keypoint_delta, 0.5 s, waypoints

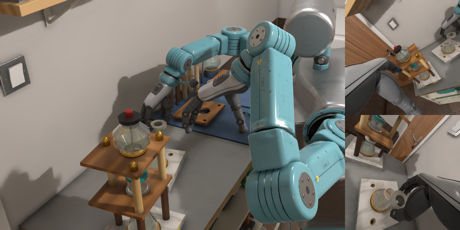R -88 709 1187, 1 100 0, -87 1 -49, 49, tips 16 14 124, 24 78 125, 7 78 125. L 68 477 776, 0 100 0, 99 0 -16, 96, tips 15 12 123, 21 -106 124, 4 -106 125. Base. Camera 878, -3 50 87, 100 6 0

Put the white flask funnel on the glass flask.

R476517469486500493512499507t501513498i499493499m500492498 L500500500500500500500500500
